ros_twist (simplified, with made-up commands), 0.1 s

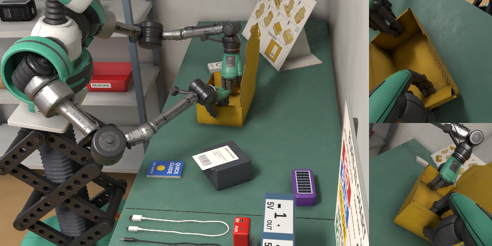R 536 44 48, 7 24 -97, 21 95 25, 5, tips 15 38 123, 23 57 124, 6 58 123, -10 43 57, -22 42 51. L 569 266 30, 2 36 -93, 5 93 36, 27, tips 16 -28 123, 24 -70 125, 6 -70 124, -10 -41 62, -21 -40 57. Base. Camera 708 -1508 982, -15 84 -53, 99 13 -8

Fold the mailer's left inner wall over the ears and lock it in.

right_twist: {linear: {x: 0.000, y: 0.000, z: 0.000}, angular: {x: 0.00, y: 0.00, z: 0.00}}
right_gripper: {position: 0.000}
right_thumb: {thumb_x: 0.000, thumb_y: 0.000, thumb_z: 0.000}
right_index: {index_x: 0.000, index_y: 0.000, index_z: 0.000}
right_middle: {middle_x: 0.000, middle_y: 0.000, middle_z: 0.000}
right_ring: {ring_x: 0.000, ring_y: 0.000, ring_z: 0.000}
right_little: {little_x: 0.000, little_y: 0.000, little_z: 0.000}
left_twist: {linear: {x: -0.002, y: -0.002, z: -0.003}, angular: {x: 0.18, y: 0.01, z: 0.03}}
left_gripper: {position: 0.026}
left_thumb: {thumb_x: 0.000, thumb_y: 0.000, thumb_z: 0.000}
left_index: {index_x: 0.000, index_y: 0.000, index_z: 0.000}
left_middle: {middle_x: 0.000, middle_y: 0.000, middle_z: 0.000}
left_ring: {ring_x: 0.000, ring_y: 0.000, ring_z: 0.000}
left_little: {little_x: 0.000, little_y: 0.000, little_z: 0.000}
cmd_vel: {linear: {x: 0.000, y: 0.000}, angular: {z: 0.00}}
